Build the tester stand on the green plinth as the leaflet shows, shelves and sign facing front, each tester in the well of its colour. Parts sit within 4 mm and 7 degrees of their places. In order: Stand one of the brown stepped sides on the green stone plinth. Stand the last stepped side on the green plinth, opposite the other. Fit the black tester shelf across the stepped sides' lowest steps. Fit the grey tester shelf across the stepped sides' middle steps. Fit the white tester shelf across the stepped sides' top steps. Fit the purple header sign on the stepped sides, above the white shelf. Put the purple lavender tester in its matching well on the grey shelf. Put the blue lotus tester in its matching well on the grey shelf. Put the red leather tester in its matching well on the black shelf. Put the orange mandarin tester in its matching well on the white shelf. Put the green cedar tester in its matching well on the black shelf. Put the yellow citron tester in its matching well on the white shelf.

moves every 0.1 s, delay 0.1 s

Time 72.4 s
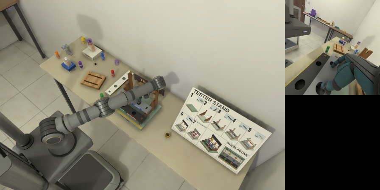C556 R489767424475593474422497563033t513508605i513569605m505538553e455723382

Rt502518498i502481497
Rt501508500i501492500
Rt500499500i500501500
hold
R500500500t500498500i500502500
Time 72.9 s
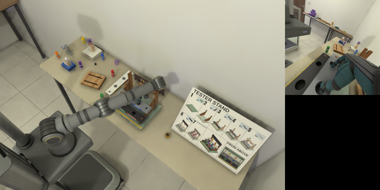C556 R489767424475593474422497563035t513506605i513570606m505538553e455723382

Rt500497500i500505500m500500501
R500500500t500493500i500509500m500499505
Rm500498506
Rm500499506
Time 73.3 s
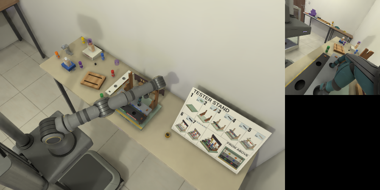C556 R489767424476593474422497563042t513502605i513576606m505537555e455723382

Rm500500505
hold
Rm500501503
hold
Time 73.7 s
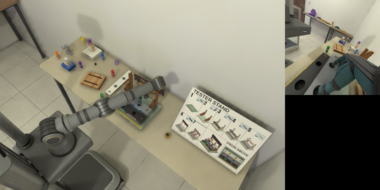C556 R489767424476593474422498563046t513499605i513579606m505537562e455723382

Rm500500501
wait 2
R500493500t500499500i500502500
R501486501
R500479501500501500500
R500476501500502500500
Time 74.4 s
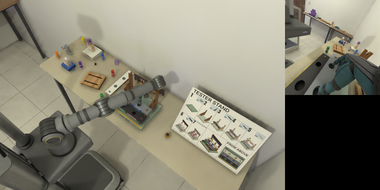C556 R489765424476593474422498563048t513498605i513581606m505537562e454723384

R498475502500505499500
R496476503500509499500
R491476504499514499500
R486476505498518498500
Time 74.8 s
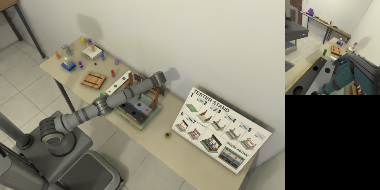C556 R488757425475594475427498568048t513498605i513581606m505537562e454713378

R479475508497521498500
R474474512496524497500
R470476517496528497500
R467479521496531496500
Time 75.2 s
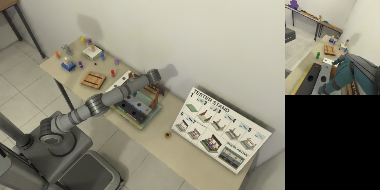C556 R481748428472594478446503584048t513498605i513581606m505536562e448694369

R467486526496533495500
R468493530496534494500
R471502534497535494500
R475509537498535493500
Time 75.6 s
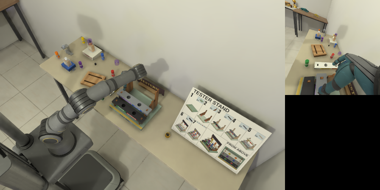C556 R470744437471594485482510598048t513498605i513581606m505536562e436679366

R480518540499534493500
R485525542501532493500
R489532544503530493500
R493537544504528492500
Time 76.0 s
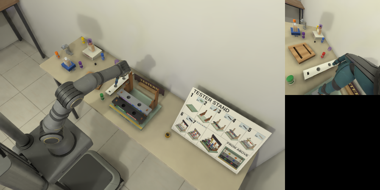C556 R463750451474596494521512597048t513498605i513581606m505536562e428675370

R496543543504526493500
R499546540505524493500
R501546535504520494500
R501542528504516495500
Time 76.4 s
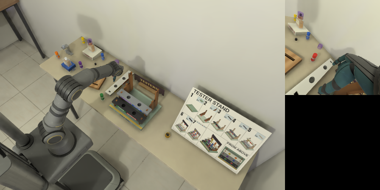C556 R462764465481598506550505586048t513498605i513581606m505536562e426679382

R501536519503511496500
R502528511502508497500
R501518505
hold
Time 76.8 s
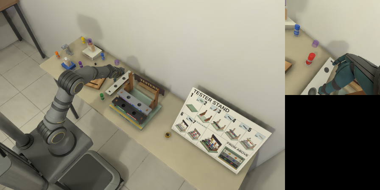C556 R462777472486598511562500579048t513498605i513581606m505536562e425683390

hold
hold
R501500500
hold
hold
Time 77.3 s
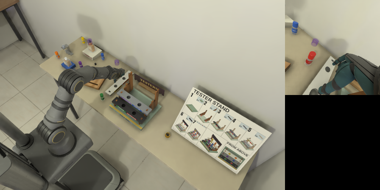C556 R462777472487599511562500578048t513498605i513581606m505536562e424683391

hold
R501507499
R500515499
R500523499
R500526500499500501500
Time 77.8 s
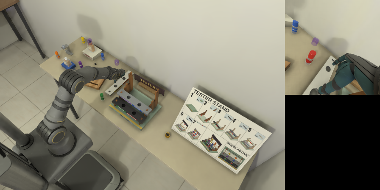C556 R462780472487599511562500578048t513498605i513581606m505536562e426685392

R501526500
R500523500
R500515499
R500508499
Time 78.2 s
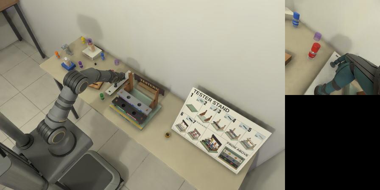C556 R462789472486598510562501578048t513498605i513581606m505536562e428689395

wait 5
Rt500504500i500496500
hold
hold
Rt500503500i500497500
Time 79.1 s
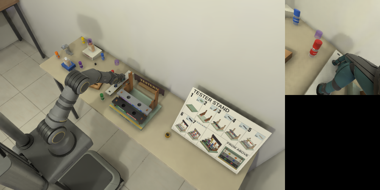C556 R462790472486599510562501578041t513503605i513576606m505536562e429690395

Rt500503500i500496500
hold
Rt500503500i500496500
Rt500498500i500501500
Rt499506500i500493500m500500499
Rt500514500i501485500m500500497
Rt500521498i501479498
Rt501520498m500500497
Rt501521498i501480498m500500497
hold
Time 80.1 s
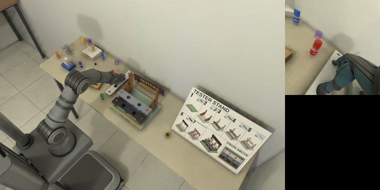C556 R462790472486599510562501578037t513506605i512573606m505537558e429690395

Rm500500497
Ri502480498
hold
Rm500500498
R500499500
R500494500
R501488500m500501498
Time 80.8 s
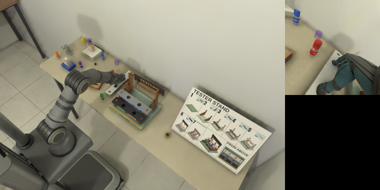C556 R462790472486599510562501578037t513506605i513573606m505537555e428690395

R501480500
R501475499500501500500
R500467499500502500500
R501459498500504500500
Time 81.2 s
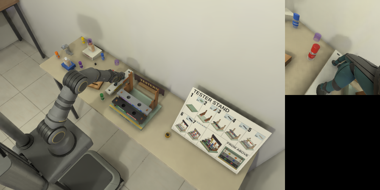C556 R462784472486599510562501578037t513506605i513573606m505538553e426686393

R501447497500507500500
R502437495500510500500
R502430492500513500500
R503427487500515500500
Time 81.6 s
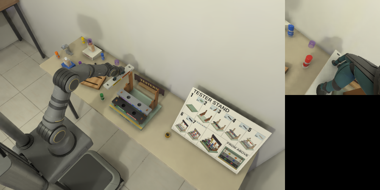C556 R463766471487599511569501572037t513506605i513573606m505538553e415677388

R505428481500517500500
R506431474500520500500
R508438466500523500500
R509445459499525500500
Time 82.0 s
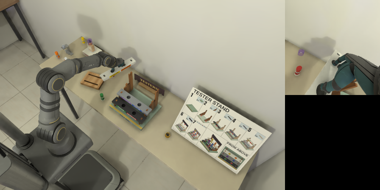C556 R464743465490598514582501557037t513506605i513573606m505538553e405670379

R510456452499527501500t503521498
R512466447499529501500
R514479444499532500500
R517490443499533500500
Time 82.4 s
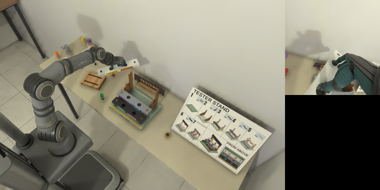C556 R467728449493598516596502529037t514506605i513573606m505538553e401666367

R520503445499534499500
R524514450498535499500
R529525459498536499500
R533533470498535500500
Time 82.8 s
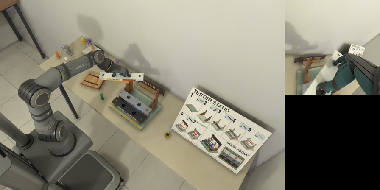C556 R474729431501599517599501489037t514506605i513573606m505538553e401665364

R537539484499533500500
R539543497499530499500t500521498
R537541508500525499500
R533538514500520499500
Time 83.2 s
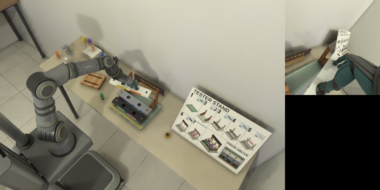C556 R487742426507599514588501453037t514506605i513573606m505538553e406671382

R524531515500514499500
R516525512500509499500
R508515507500505500500
hold
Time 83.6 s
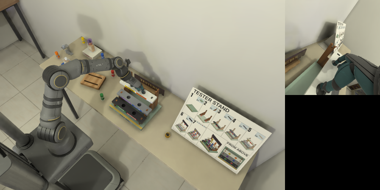C556 R495753431509599512579500439037t514506605i513573606m505538553e411679393

hold
hold
R501499500
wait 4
R501501500
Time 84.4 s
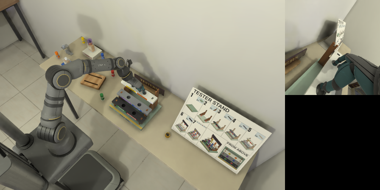C556 R495754431509599513578500438037t513506605i513573606m505538553e411680394

R501504500501500499500
R502506501
R502506501
R502506501
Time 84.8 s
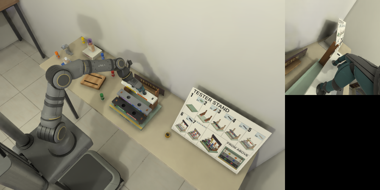C556 R496756431510599513578500438037t513506605i513573606m505538553e412680394

R501506500
R500506500
R500507500
R500507500
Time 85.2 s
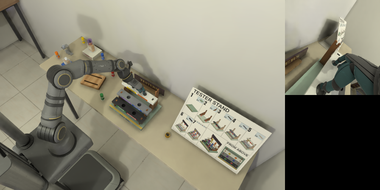C556 R496758432510599513578500438037t513506605i513573606m505538553e412681395

R501507500
R501506499
R501506499
R500506500
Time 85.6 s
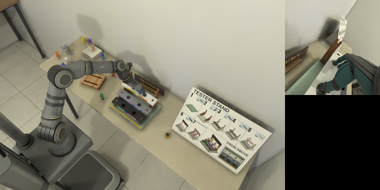C556 R496761432510599513578500438037t513506605i513573606m505538553e412682396

R500507500
R500506500
R501504500
hold
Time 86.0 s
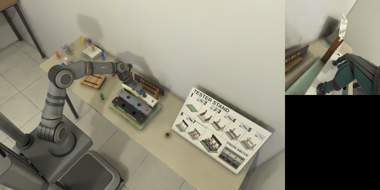C556 R496763432510599513578500438037t513506605i513573606m505538553e412683397

hold
R501501500t501515499i501485499
Rt500505500i500495500
Rt500499500i500501500
Rt500499500i500501500
Rt500498500i500502500
Rt500498500i500502500
Rt500497500i500503500
hold
Rt500498500i500503500
R500501500t500498500
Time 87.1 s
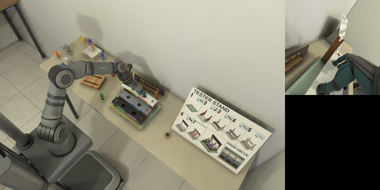C556 R496763432510599513578500438044t513501605i513578606m505538553e413683397

hold
Ri500499500
hold
hold
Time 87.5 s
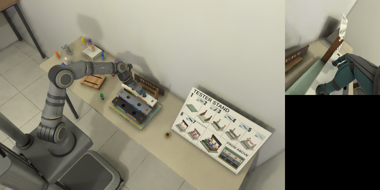C556 R496763432510599514578500438046t513500605i513578605m505538553e412683397

hold
R500494499i501499500
R500486499
R500480499t500501500m500499502
R500479499i500501500m500500505
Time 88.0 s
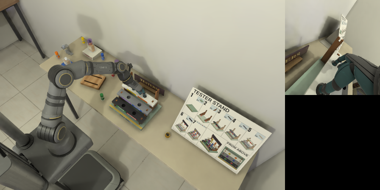C556 R496760432510599513578500438045t513500605i514577605m505538553e412681396

R500485500t499500500i499502500m500500505
R501492500m500500505
Rm500500505
R501499499m500499504
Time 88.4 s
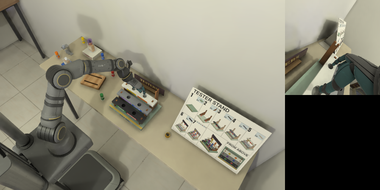C556 R496756432510599513578500438046t513500605i513579605m505537559e411680394

hold
hold
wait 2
Rt500499500i501501500m500500504
Rt500496500i502505500m499502518
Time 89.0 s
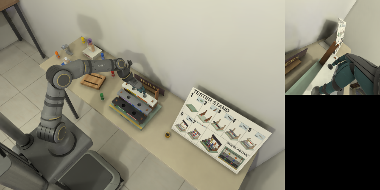C556 R496756431510599513578500438046t512499605i513579605m505536563e411680394

Rt500492499i504508499m498519536
Rt501491499i504508499m498547539
Ri503505499m499546526
Rm500537509
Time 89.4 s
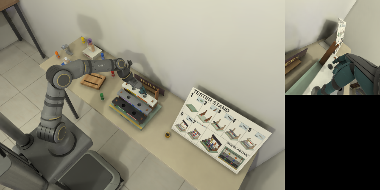C556 R496756431510599513578500438077t513490604i517589604m503572605e411680394

Rt500499500m500518500
hold
hold
R503499503499497500500t500503501i500498501m500498500
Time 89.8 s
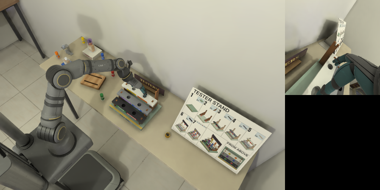C556 R496756431510599513578500438081t513490603i517589604m503589605e411680394

R507498507499493500500t500508501i500492501m500491500
R512494511497487501500t500513501i500488501m500489500
R516489513496482502500t500514500i500488500m500489499
R518484513494477503500t500511500i500489500m500489500
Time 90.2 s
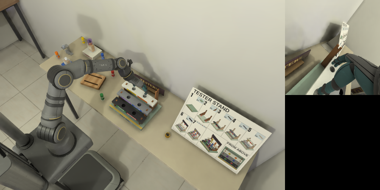C556 R499754435508599511586499448064t513501605i517577606m503579605e414681394

R518481514493474503500t500511500i500489500m500488500
R517481515493471504500t500514500i500488500m500488500
R516483516493470504500t500513500i500489500m500488500
R514488516494469504500t500511500i500489500m500488500
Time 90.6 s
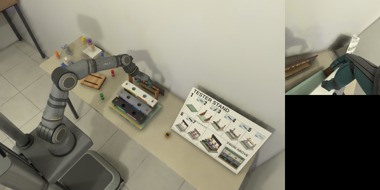C556 R504748439501600504598500478037t513515605i517564606m503565605e419681392

R512493517495469504500t500503499i500497499m500498499
R511498519496468503500t500499500i500498500m500499500
R510503520498468503500t499500500i500499500m500499500
R509508521499467502500t500507499i500494499m500496500
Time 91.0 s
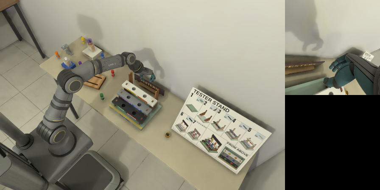C556 R508747446496600498599504515029t513518604i517559605m503560605e425683390

R509513521501467501500t500501500i500498500m500498500
R509517522502468500500t500503500i500498500m500499500
R510521522503469499500t501509498i500494499m500497499
R510525522503469498500t500502500i500499500m500499500
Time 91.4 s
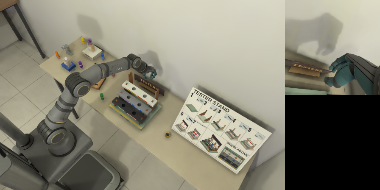C556 R510752453496600497586505550021t513523604i517555605m503558605e433688388

R511528521503470498500t500499500i500501500
R511530517503473498500
R510530514502478498500
R507527509502483498500
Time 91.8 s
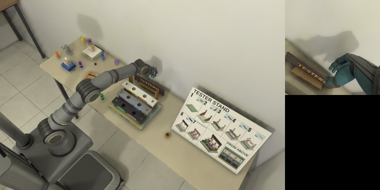C556 R514762460498600499566502575021t513523604i517556605m503557605e443698387

R504522505501488498500
R502514502
R501507500
R500502500500499500500
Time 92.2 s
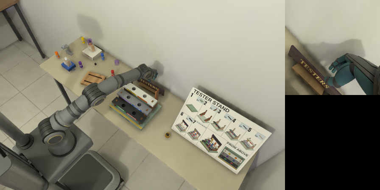C556 R515768461500600500558500581021t513523604i517556605m503557605e446702386

hold
R500500500
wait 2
R500507500t500501500i500498500m500498500
R501515500t500502500i500499500m500499500
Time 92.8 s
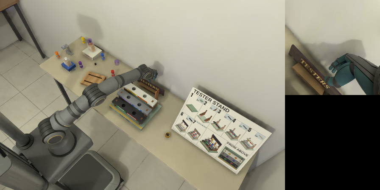C556 R515769461500600500558500582021t513523604i517556605m503557605e446703386

R501524500t500501500m500498500
R501528500500500501500t500502500i500499500
R501527500t500506499i500496499m500498500
R501524500t500500501i501500500m501500500
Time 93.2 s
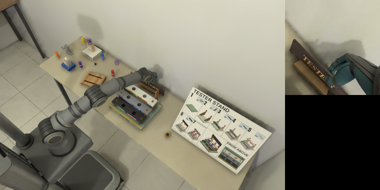C556 R515777461499600500558501582017t513525604i517554605m503555605e448707387

R501516500t500504499i500497499m500498499
Rt500497501i500502501m500501500
hold
Rm500501501
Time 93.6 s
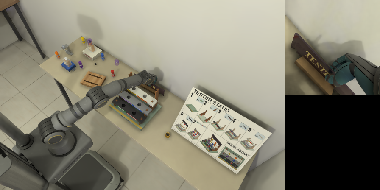C556 R516781461499600500558501582017t513525604i517554605m504555605e449709388

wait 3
Rt500508499i501495499m500494498
Rt501512497i501493498
Rt501512497m500494497
Rt502511496i500494498m500494497
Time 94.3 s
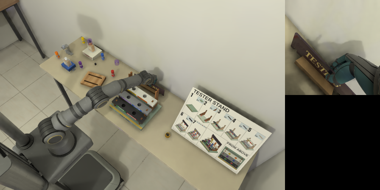C556 R516781461499600500558501582004t513533603i518549604m504550604e449709388

Rt502510497i499494498m500494497
Rt502511495m500494497
Rt501512495
hold
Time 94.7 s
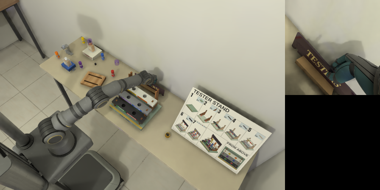C556 R516781461499600500558501582000t514535602i518548604m503548603e449709388

Rt501511495
hold
hold
R500495500
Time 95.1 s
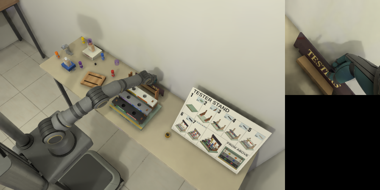C556 R516781461499600500558501582000t514535602i518549604m503548603e449709388

R500489500
R500483500
R500479499
R500474498
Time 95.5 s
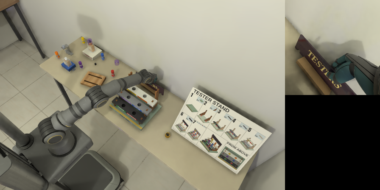C556 R516777461499600500558501582000t514536602i518549604m503548602e448707387

R499469497
R498460493501501499500
R496451487501502498500
R495443481502503497500
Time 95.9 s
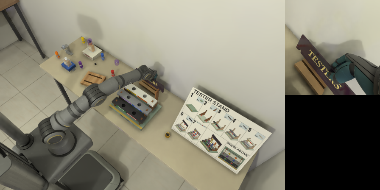C556 R515765459500600501559499581000t514536602i518549604m503548602e445700385

R494437477502503496500
R494434475502503496500
R493434474502503496500
R491440473502503497500
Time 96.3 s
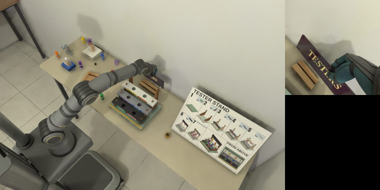C556 R513743452505600503561494579000t514536602i518549604m503548602e438685377

R489448472501501498500
R485463470501498501500
R483478469501496503500
R484493472
